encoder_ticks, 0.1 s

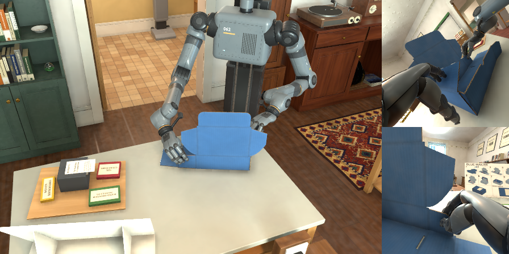R joints 28 14 -13 71 65 -41 -10, 697 -65 854, 10 68 -73, 92 21 32, 0, tips 17 38 123, 24 52 125, 6 51 122, -13 48 120. L joints -18 28 -18 128 15 -34 5, 501 178 894, 45 -18 -87, -80 35 -49, 92, tips 16 7 124, 29 -101 124, 6 -101 125, -13 -40 67. Torso joints 684. Base. Camera 1755 355 1829, -76 -28 -58, -36 93 1
2368,2202,1906,2857,2793,1580,1934,0,17,38,123,24,52,125,6,51,122,-13,48,120,1843,2364,1839,3502,2220,1656,2103,92,16,7,124,29,-101,124,6,-101,125,-13,-40,67,684,0,0,2048

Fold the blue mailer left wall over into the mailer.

2372,2199,1904,2840,2797,1583,1922,0,20,67,109,22,25,109,6,43,118,-13,44,118,1811,2203,1814,3490,2003,1615,2158,92,17,8,124,29,-99,125,6,-102,125,-13,-40,66,683,0,0,2048
